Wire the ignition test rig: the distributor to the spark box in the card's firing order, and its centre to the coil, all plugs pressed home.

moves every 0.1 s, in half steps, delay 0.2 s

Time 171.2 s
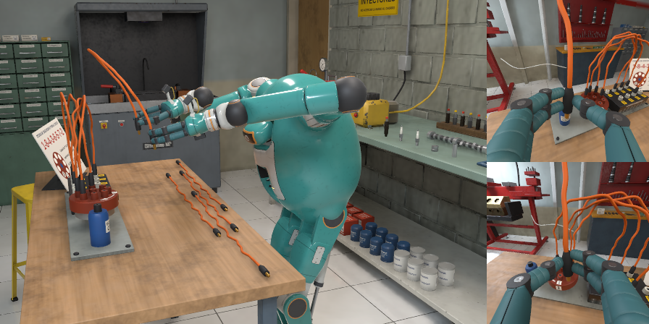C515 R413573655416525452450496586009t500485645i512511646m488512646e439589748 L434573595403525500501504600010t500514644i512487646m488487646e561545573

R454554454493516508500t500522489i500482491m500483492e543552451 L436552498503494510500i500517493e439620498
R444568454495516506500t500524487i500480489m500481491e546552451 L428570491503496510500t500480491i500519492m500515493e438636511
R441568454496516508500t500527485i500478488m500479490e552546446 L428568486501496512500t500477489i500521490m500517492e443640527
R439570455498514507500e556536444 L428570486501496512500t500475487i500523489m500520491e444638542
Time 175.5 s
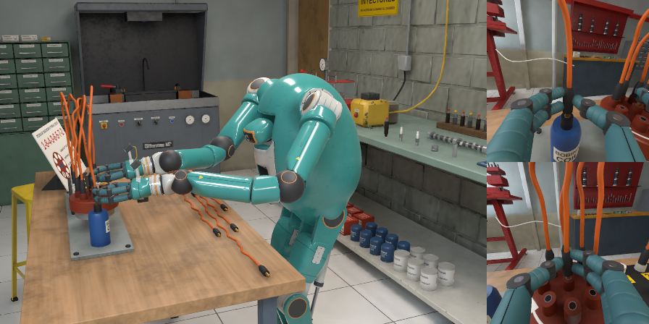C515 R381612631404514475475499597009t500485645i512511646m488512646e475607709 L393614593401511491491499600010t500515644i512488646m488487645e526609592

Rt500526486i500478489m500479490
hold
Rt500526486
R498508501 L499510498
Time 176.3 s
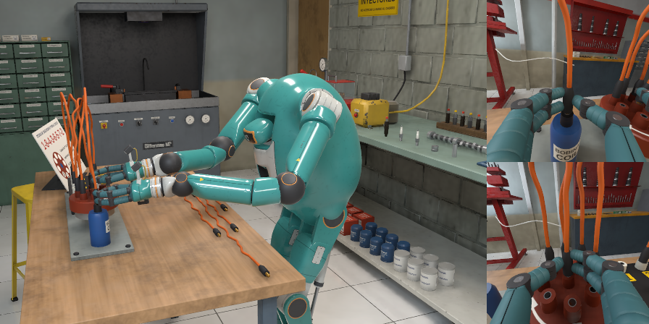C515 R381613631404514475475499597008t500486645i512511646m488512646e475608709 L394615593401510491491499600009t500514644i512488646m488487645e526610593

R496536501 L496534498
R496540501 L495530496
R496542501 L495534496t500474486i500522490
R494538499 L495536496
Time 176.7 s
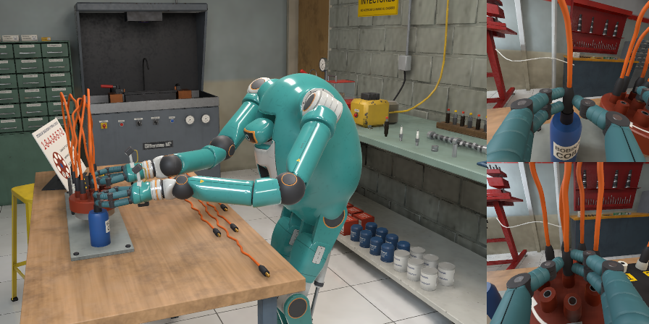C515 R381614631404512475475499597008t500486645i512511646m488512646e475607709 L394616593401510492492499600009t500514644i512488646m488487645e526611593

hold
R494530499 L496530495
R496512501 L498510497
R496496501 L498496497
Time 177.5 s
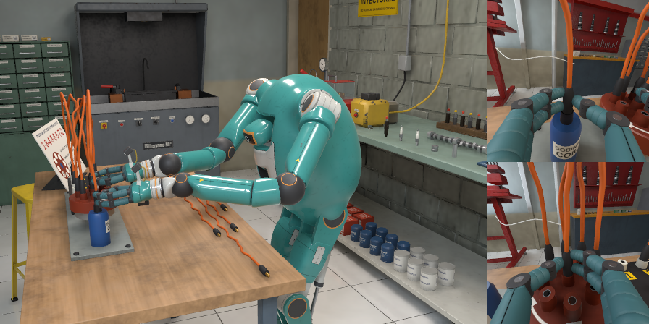C515 R381614631404515475475499597008t500486645i512511646m488512646e475609709 L394616593401512491491499600009t500514644i512488646m488487645e526610592

R500506500t500526485i500479489m500479489
hold
Rm500479490
Rt500525487i500480490m500480491 L499506498
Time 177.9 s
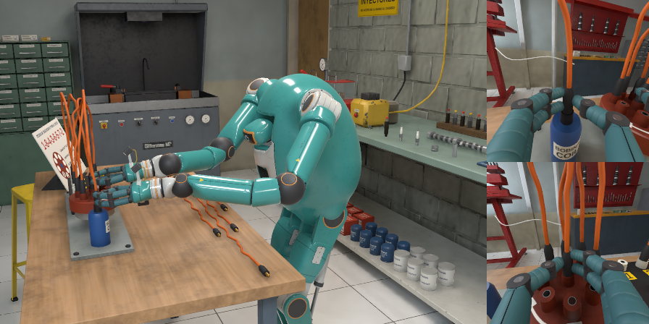C515 R381614631404514475475499597008t500486645i512511646m488512646e475608709 L394616593401511491491499600009t500514644i512488646m488487645e526610592

Rt500526485i500478489m500479490
Rt500518492i500485494m500486494 Lt500482492i500515494m500513495
Rt500504499i500496499m500496499 Lt500496498i500504499m500503499
Rt500499500i500501500m500501500 Lt500501500i500499500m500499500
Rt500498500i500502500m500502500 Lt500502500i500498500m500498500
Rt500497499i500503499m500503499 Lt500503500i500497500m500497500
Rt500497499i500503499m500503499
Rt500497500i500503500m500503500
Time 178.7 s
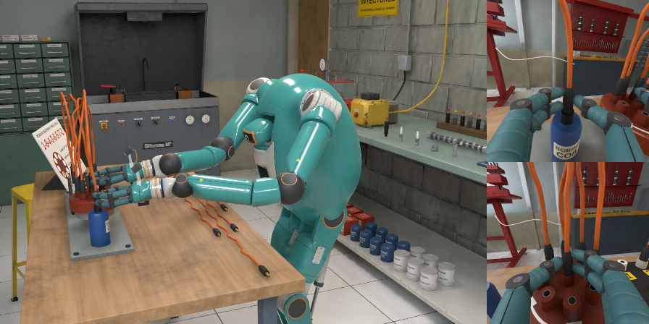C515 R381614631404514475475499597013t500484645i512513647m488514647e475608709 L394616593401511491491499600013t500517645i512486647m488486646e526610592

Rt500499500i500504500m500503500
R505502504t500499501m500502501 L506500501i500497499m500499500
R522496506 L521496502t500501501i500497500m500498501
R540492513m500501500e525540517 L540492503i500497500m500498501
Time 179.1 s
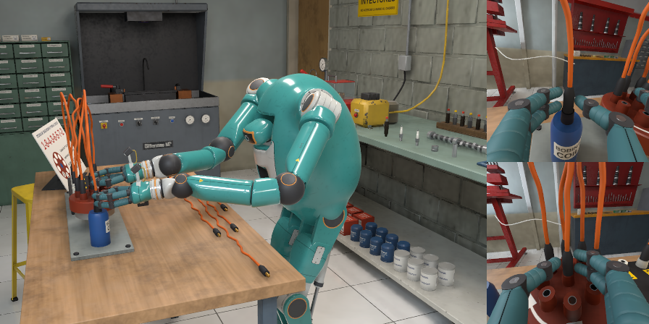C515 R381615631404515475475499597019t500481645i512517646m488517646e475608709 L393616593401511491491499600018t500519645i512484647m488484646e526610592

R554486530503498498500t500499500i500501500m500501500e525556537 L559486506498502497500
R556488548511494494500e513562558 L569486509494506492500t500501500m500498500
R543494565517486490500e494558576 L560490510489512486500
R524506579522482486500e488552581 L547500513485518479500m500499500
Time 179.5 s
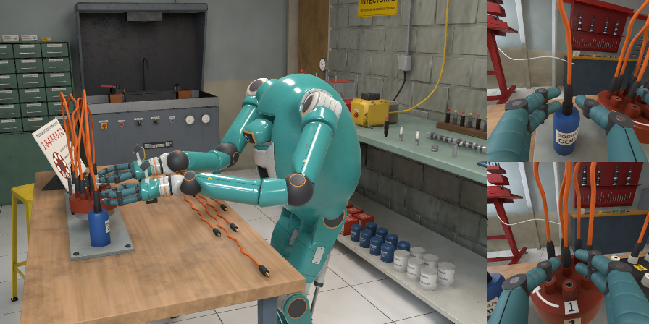C515 R389612634405516475474499597021t500480645i512519646m488519646e480616714 L402614594401512491491500600021t500520646i512481647m488482646e533610589

R514508586526480485500e488542581 L541504512482520476500
R513506588526478485500e484532576 L540504510484518475500
R514504589526478485500e480522574 L542502509484518475500
R512508590528480484500e476514572 L542506509481520474500
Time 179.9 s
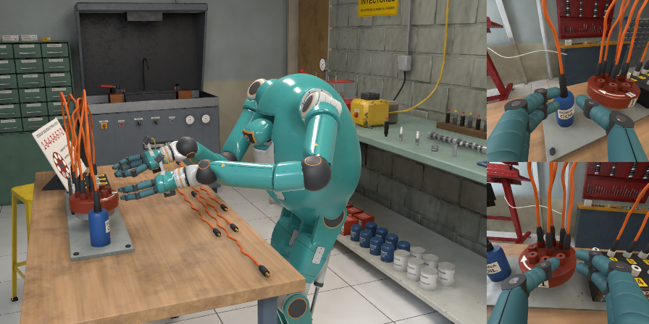C515 R396612650410528467462487591023t500479645i512519646m488519646e478628730 L413613596403526500503511599023t500521645i512481647m488481646e542593577

R512504590528480484500e474506569 L540502510481520474500
R511504589528480484500e473500567 L540504510484518475500
R509504590528480484500e470496567 L542504509484518475500
R509504590525480484500e472492566 L542502509482518476500
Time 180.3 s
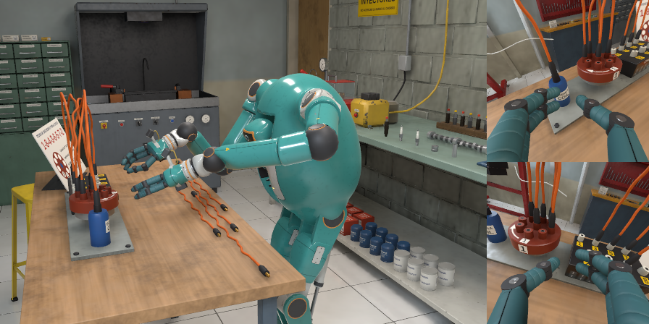C515 R399613670420545460446474580023t500479645i512519646m488519646e473631746 L423614598410544509520522595023t500521645i512481647m488481646e544571572

R511506589525480484500 L540502510482518476500
R511504589528480484500 L538506511481518474500
R511510592528480484500 L540512513483518473500
R511516589525480484500 L541516512484518475500e496472505
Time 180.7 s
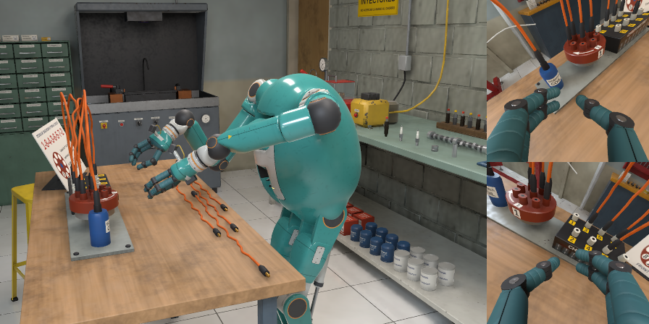C515 R402615689432561459431467564023t500479645i512519646m488519646e468630761 L432615600421560513536529589023t500521645i512481647m488481646e546555572

R511520586525480484500 L540520513482520476500
R511522586528480484500 L540522513481520474500
R511522586528480484500e486466582 L541524512483518473500
R511522586527478483500e481446609 L541524512484518475500
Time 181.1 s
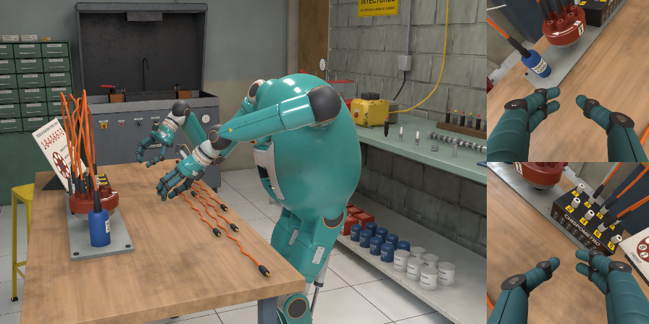C515 R405618709446576463418464545023t500479645i512519646m488519646e465627774 L441618603436576513554532578023t500521645i512481647m488481646e546548573

R511524589525480484500e484432616 L540526513482520476500
R513526588525480484500e493424612 L538526511482518476500
R511522586526478485500e497414604 L538524511482518476500
R512522583526480485500e505426581 L538524511482518476500
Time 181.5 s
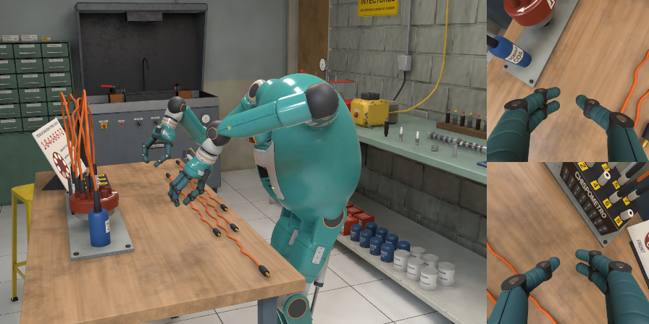C515 R408624728461588472409467524023t500479645i512519646m488519646e462617796 L451624605454588510570529565023t500521645i512481647m488481646e544547573

R514526586527480483500e511434569 L541528512481518474500
R513524585525480484500e514438556 L538524511482518476500
R513524585525480484500 L540526513482518476500
R513524585526480485500 L540526513481518474500
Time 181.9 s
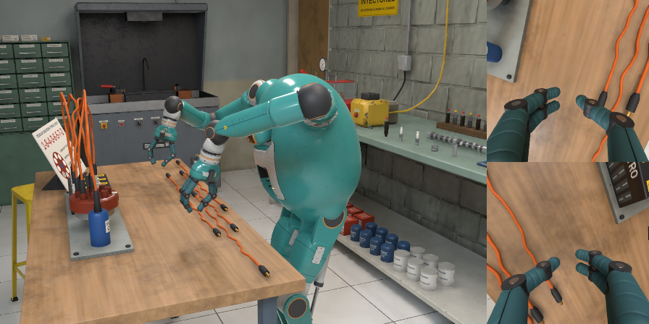C515 R411629747475596486403475503023t500479645i512519646m488519646e462600815 L460629608472596503583523551023t500521645i512481647m488481646e539547574

R513526582526480485500 L538526511484518475500
R511522576524480485500 L536524511483516477500
R510516560519486489500 L529518509487512482500
R507512540512492493500e506474515 L518510504492508489500
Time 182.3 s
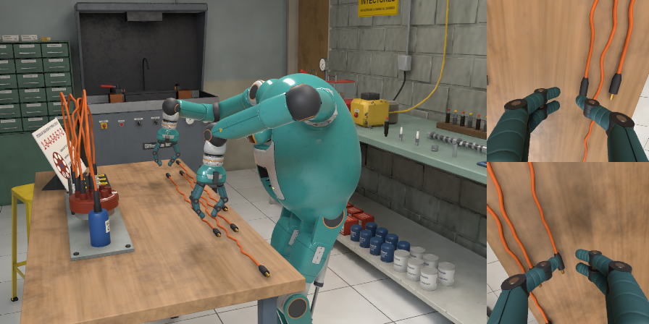C515 R414635766486599502402487484023t500479645i512519646m488519646e466591824 L469635610490599493592512536023t500521645i512481647m488481646e532548576

R504506519 L508506501
R501500504502498499500
L500500500
hold
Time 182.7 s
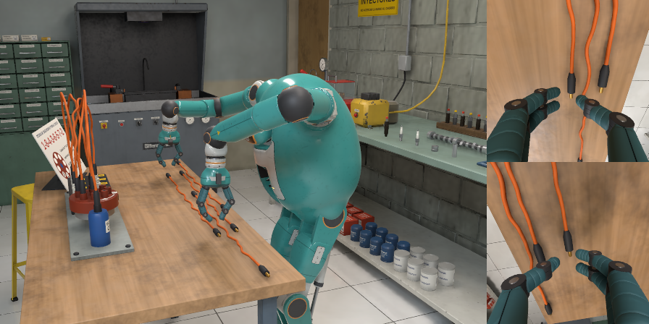C515 R416638776492599511403495475023t500479645i512519646m488519646e468586827 L474637611498599486595506529023t500521645i512481647m488481646e528549577

hold
R499520488501494502500t500499500i500502500m500502500 L499518506499496498500t500502500i500498500m500498500
R500538480501486502500 L499536508500492497500
R500544480500488500500t500499500 L498546507500492497500t500501500i500499500m500499500
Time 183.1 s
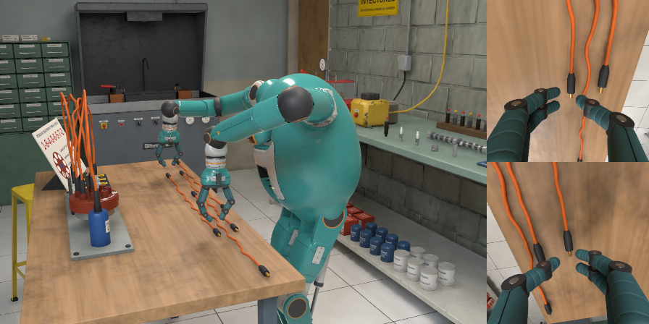C515 R416638776492599511404495474023t500479645i512519646m488519646e468586827 L474638611498599486595506530023t500521645i512481647m488480646e528549577

R499536488500492500500 L498542504
R501530494 L498532501500498500500
R500524500 L497520500
R500518500 L500514500
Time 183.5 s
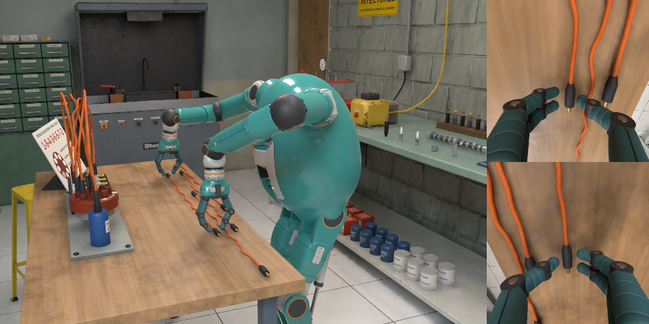C515 R416647772491599511406495466026t500478645i512521646m488521647e468591825 L473647613500599486594504534026t500522645i512479647m488479647e524554578

R500514500 L501510502e496498501
L501508502
Rt500499501 L500508500
L500508500t500501501
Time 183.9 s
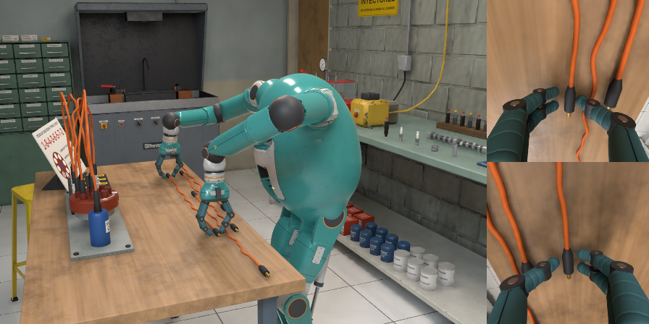C515 R416649772491599511406495466025t500479645i512521646m488521647e468593824 L473649613500599486594505534025t500521645i512479647m488479647e523555578

hold
Rt500502501i500497500m500496500 Lt500498501i500504500m500504500
Rt500503501i500496500m500495500 Lt500497501i500505500m500505500
Ri500496500 Lt500496501m500505500
Rt500504500i500496500m500495500 Lt500496500i500505500m500505500
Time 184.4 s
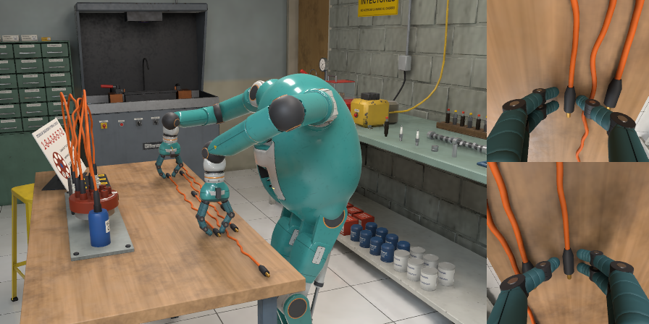C515 R416649772491599511406495466024t500479645i512521646m488521647e468593824 L473649613500599486594505534024t500521645i512479647m488480647e523555578

Rt500504500i500496500m500495500 Lt500495500i500505500m500505500
Ri500496500m500498500 Li500505500m500505500
Rt500504500i500496500m500501500 Lt500495500i500505500m500505500
Rt500504500i500496500 Lt500501500i500505500m500500499
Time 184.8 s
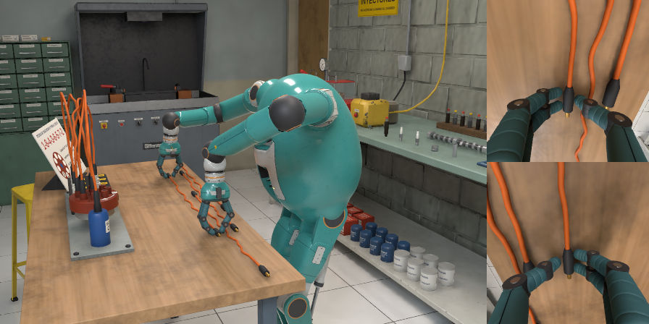C515 R417649773491599511406495466017t500481645i512516646m488515647e468593824 L474649613501599486594504534016t500518645i512484647m488486647e523555578

Ri500500501 Lt500499499i500501499m500502499
Rt500504498i500496498m500495498 Lt500488495i500508496m500510496
Rt500515493i500487495m500486495 Lt500476490i500515493m500517493
Rt500524487i500480490m500479491 Lt500470484i500521490m500522489
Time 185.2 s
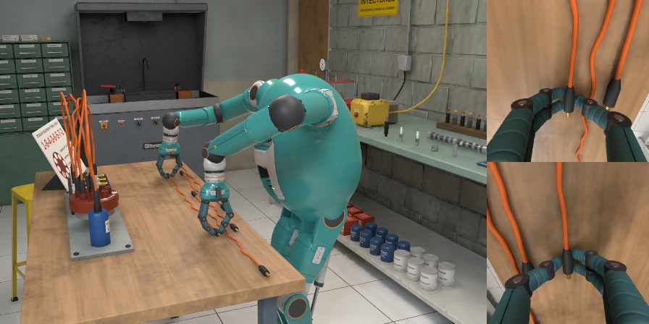C515 R416649772491599511406495466014t500484645i512514647m488516647e468593824 L473649613500599486594504534014t500519646i512487647m488487647e523555578

R500504500t500526486i500478490m500479491 L497502500t500472485
R504480495t500525487 L497478502
R506450491 L496450508t500473486
R504432489t500522489i500480492m500482492 L496432511t500478490i500517493m500518492
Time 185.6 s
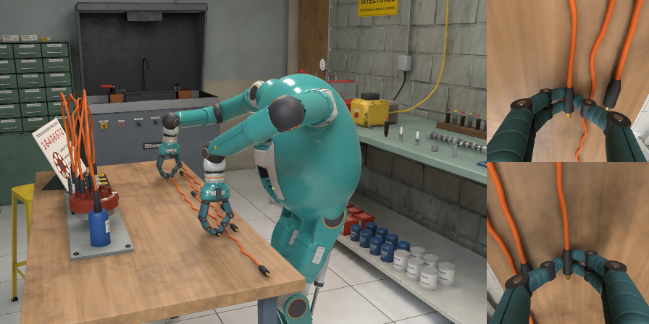C515 R416649772490599511406494467009t500486644i512513645m488512646e468593825 L474649613501599486594504534009t500515644i512488646m488489646e523555578

R506438491t500516493i500485494m500487495e486464501 L498438511t500481491i500515494m500516493
R504464495e491470502 L499464506t500481492
R500488497m500486494 L498488501
Rt500517492
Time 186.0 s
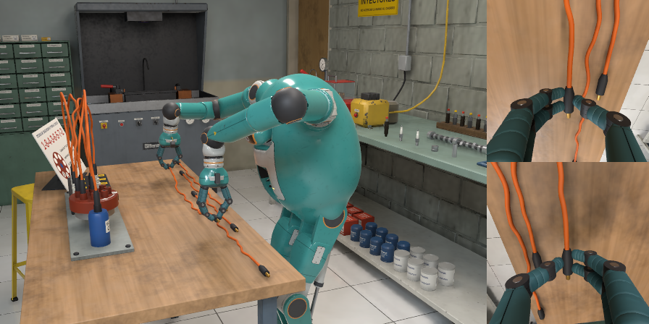C515 R417637770490599511406494466010t500486644i512513646m488512646e466587825 L473637615500599486594505534010t500515644i512488646m488489646e525549578

hold
hold
hold
hold
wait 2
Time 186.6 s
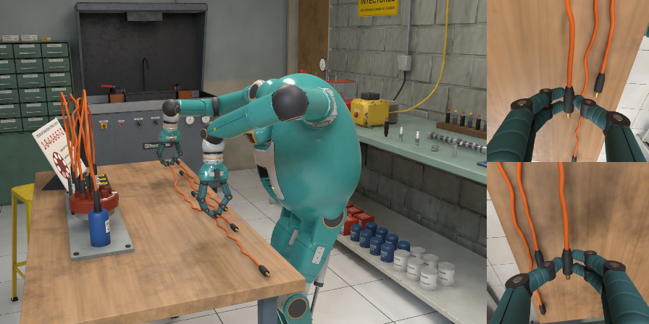C515 R417636770490599511406495466010t500485644i512513646m488512646e465585825 L472635615500599486594505534010t500516645i512488646m488489646e525548578

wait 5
R500500500
hold
R498490497496502501500 L497492500502498503500
R496480491490506503500 L493480498505494506500
R493462483481510504500 L488462494511488512500
R489448476472514506500 L482448493515484516500
R489440471468516507500 L481438491516482518500
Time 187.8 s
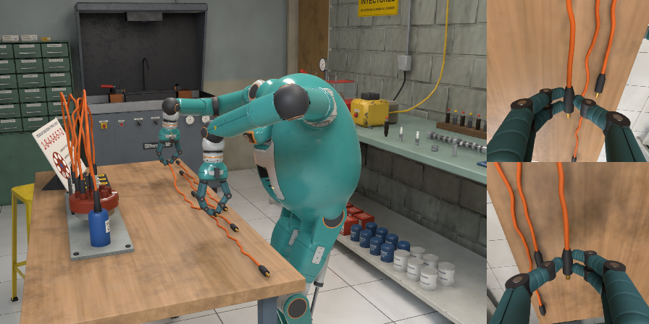C515 R417633769490599507405492469010t500485644i512513646m488512646e465585825 L472633615498599487593506536010t500516645i512488646m488489646e527547578

R487438470468516507500 L480436493516482518500
R486436471468518507500 L478436491517482520500
R486438471468518507500 L478436491517480520500
R487438470468516507500 L480438490517480520500
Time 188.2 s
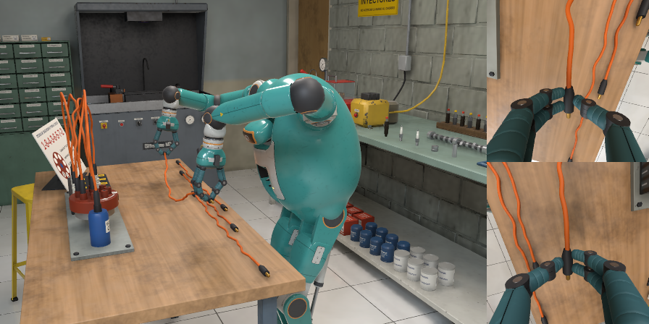C515 R414621763485598487403483482010t500485644i512513646m488512646e467583827 L467620613486599498586513549010t500516645i512488646m488489646e536543576

R487438470466516508500 L478438491517482520500
R486436468466518508500 L478436491517482520500e536482501
R487438470468518507500 L480438493517480520500e534482502
R487438470468518507500 L478438491517480520500
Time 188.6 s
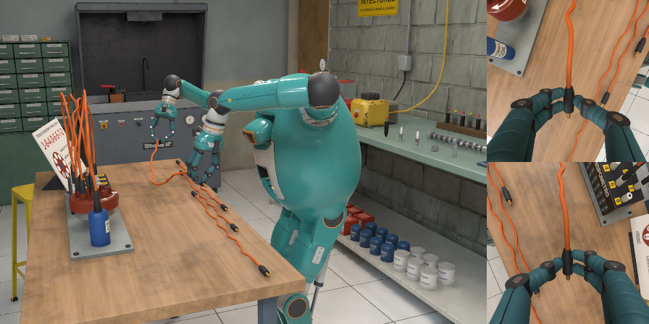C515 R411606755477591465403475501010t500485644i512513646m488512646e468584828 L462606611471595507575519563010t500516645i512488646m488489646e546540575

R486438468466516508500 L480436490517482520500
R488440467466516508500 L481438491517482520500
R488440467468518507500 L480438493516480518500
R488442464468518507500 L476442498516480518500
